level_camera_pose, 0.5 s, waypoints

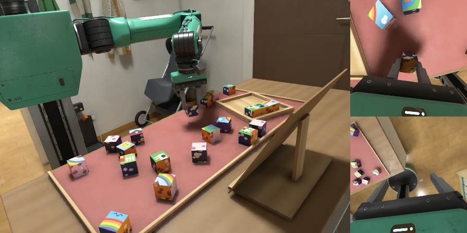R -500 55 373, 0 100 0, -89 0 -46, 110. L 23 306 771, 1 100 1, -98 1 -21, 39. Base. Camera 385, -4 41 91, 99 11 0
R375514343500600500411500454110 L506576443501600501402501479039 B500500500

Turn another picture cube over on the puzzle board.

L507571441510589456402501479035
